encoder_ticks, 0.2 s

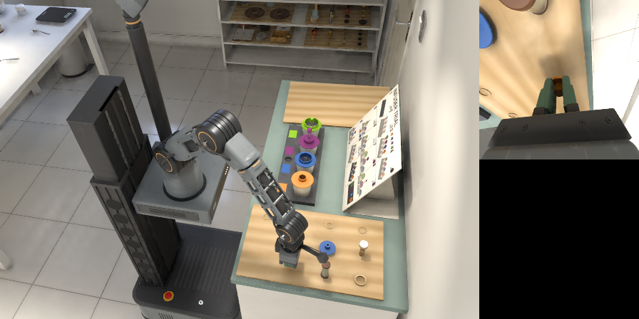R joints 27 39 101 0 39 -22, 479 -213 60, 0 -1 -100, -8 -100 1, 15. Torso joints 480. Base. Camera 566 -885 1268, -21 65 -73, 97 23 -8
2353,2495,3198,2044,2495,1799,15,480,0,0,2048

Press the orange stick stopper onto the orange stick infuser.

2321,2430,3232,2044,2526,1820,8,480,0,0,2048
